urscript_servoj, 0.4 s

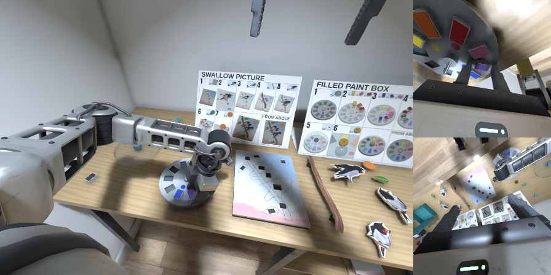R joints 147 -4 -121 60 -26 98 -129, 402 29 475, 0 0 -100, 0 100 0, 110. L joints 66 38 -91 107 -104 101 23, 332 187 39, -25 28 -93, -75 -66 0, 42. Torso joints 431. Base. Head 25 42. Camera 116 35 511, 67 32 -67, 42 -91 0
servoj([2.5698, -0.0619, -2.1128, 1.0555, -0.4559, 1.7027, -2.2448]) # right
rq_move(0) # right
servoj([1.1549, 0.6671, -1.5857, 1.8730, -1.8173, 1.7690, 0.3995]) # left
rq_move(158) # left
set_torso([0.431])
set_base([0.000, 0.000, 0.0000])
set_head([0.4378, 0.7332])

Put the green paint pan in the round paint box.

servoj([2.5703, -0.0637, -2.1123, 1.0506, -0.4554, 1.7065, -2.2455]) # right
servoj([1.2929, 0.7195, -1.6116, 1.9176, -1.7278, 1.7705, 0.3381]) # left
set_torso([0.430])
set_base([0.000, 0.000, -0.0003])
